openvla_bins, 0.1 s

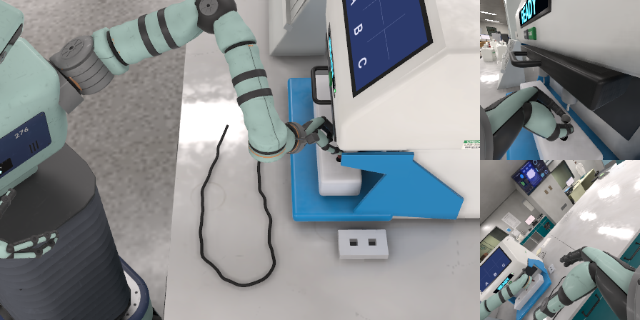R -336 89 1156, 61 -55 56, 72 68 -12, 81, tips 13 -10 103, 18 89 104, 3 90 105. L 215 -31 1544, 76 51 41, -20 78 -59, 7, tips 13 -24 105, 13 -50 105, 5 -36 61. Camera 1364, -3 -60 -80

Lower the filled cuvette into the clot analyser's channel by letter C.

128 128 128 128 128 128 255 128 128 128 128 128 128 128 128 128 129 129 130 128 128 128 12 128 128 128 128 128 128 128 128 128
